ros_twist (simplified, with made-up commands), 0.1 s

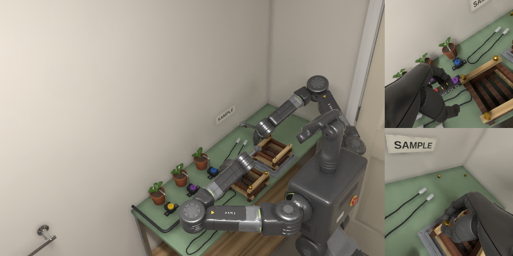R 462 -188 129, 18 10 -98, 49 -87 0, 7, tips 16 36 125, 24 57 126, 6 59 126, -10 43 56, -22 42 51. L 377 82 162, -1 -17 -98, -100 5 0, 40, tips 15 -19 125, 24 -74 125, 7 -74 125, -10 -41 66, -21 -39 59. Base. Camera -375 939 1391, 59 -51 -63, -71 -70 -10

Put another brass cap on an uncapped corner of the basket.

right_twist: {linear: {x: -0.007, y: 0.009, z: -0.037}, angular: {x: -0.10, y: 0.06, z: 0.09}}
right_gripper: {position: 0.000}
right_thumb: {thumb_x: 0.000, thumb_y: 0.000, thumb_z: 0.000}
right_index: {index_x: 0.000, index_y: 0.000, index_z: 0.000}
right_middle: {middle_x: 0.000, middle_y: 0.000, middle_z: 0.000}
right_ring: {ring_x: 0.000, ring_y: 0.000, ring_z: 0.000}
right_little: {little_x: 0.000, little_y: 0.000, little_z: 0.000}
left_twist: {linear: {x: 0.000, y: 0.000, z: 0.000}, angular: {x: 0.00, y: 0.00, z: 0.00}}
left_gripper: {position: 0.040}
left_thumb: {thumb_x: 0.000, thumb_y: 0.000, thumb_z: 0.000}
left_index: {index_x: 0.000, index_y: 0.000, index_z: 0.000}
left_middle: {middle_x: 0.000, middle_y: 0.000, middle_z: 0.000}
left_ring: {ring_x: 0.000, ring_y: 0.000, ring_z: 0.000}
left_little: {little_x: 0.000, little_y: 0.000, little_z: 0.000}
cmd_vel: {linear: {x: 0.000, y: 0.000}, angular: {z: 0.00}}
